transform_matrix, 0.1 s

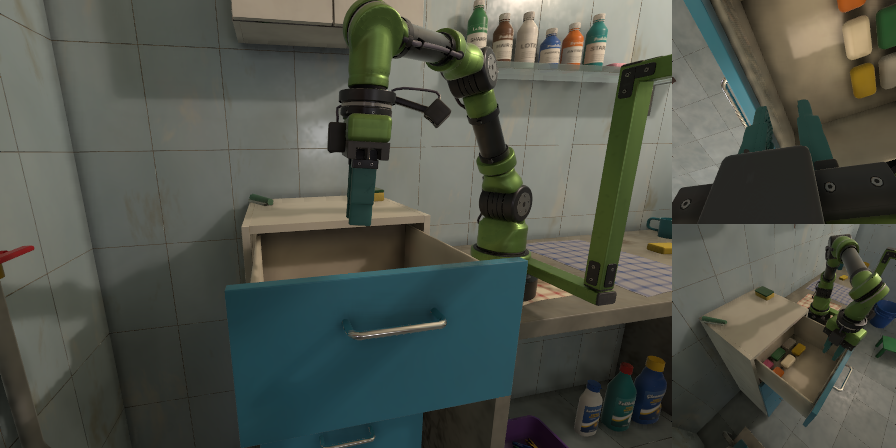R 426 235 256, 6 -4 -100, -16 -99 3, 28. Camera 541 637 337, -20 -95 -22, -98 21 -2
matrix: 0.985 -0.160 0.063 0.426 -0.158 -0.986 -0.043 0.235 0.070 0.033 -0.997 0.256; gripper: 0.028

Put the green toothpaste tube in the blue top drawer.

matrix: 0.954 -0.282 0.106 0.440 -0.273 -0.958 -0.091 0.182 0.127 0.058 -0.990 0.259
